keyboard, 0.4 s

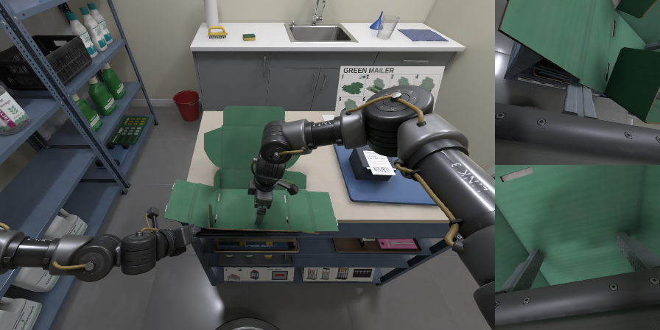R 36 625 383, -12 99 1, -4 0 -100, 110. L -162 638 303, 40 69 60, 87 -49 -3, 0. Base. Head 0 48. Camera 1521, 0 74 67, 100 0 0

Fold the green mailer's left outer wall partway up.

R> w1 L> d20 r43 w7 k6 e4 l9
